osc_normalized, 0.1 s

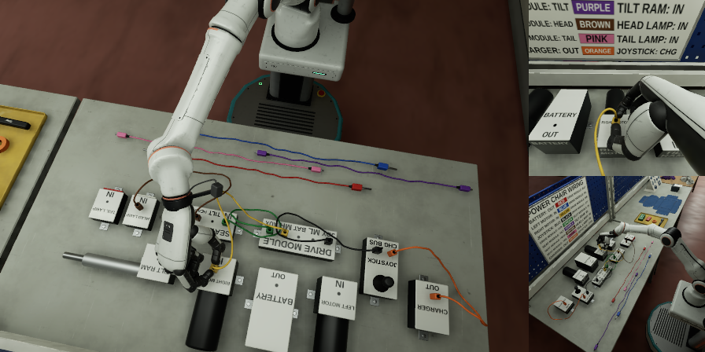R 905 -78 975, 18 52 -83, 96 -29 3, 4, tips 23 47 155, 26 80 156, 9 64 89, -15 61 80, -31 59 72. Base. Camera 968 47 1790, -37 -6 -93, -18 98 1

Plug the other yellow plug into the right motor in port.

[0.000, 0.000, 0.000, 0.000, 0.000, 0.000, 1.00, 0.000, 0.000, 0.000, 0.000, 0.000, 0.000, 0.000, 0.000, 0.000, 0.000, 0.000, 0.000, 0.000, 0.000, 0.000, 0.000, 0.000, 0.000]
